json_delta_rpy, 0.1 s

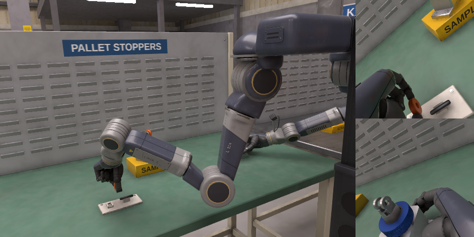R 470 -77 37, 6 90 -42, 100 -7 0, 59, tips 15 10 125, 24 84 125, 6 84 125, -10 42 56, -22 42 51. L 360 525 54, 0 1 -100, -100 0 0, 12, tips 17 -28 107, 17 -65 107, 6 -44 64, -10 -41 57, -22 -41 52. Base. Camera -445 729 455, 86 -47 -22, -48 -87 -4

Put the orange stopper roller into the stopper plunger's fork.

{"right": {"grip": 0.46}, "left": {"position": {"x": 4.1, "y": -22.5, "z": 4.1}, "grip": 0.00}}
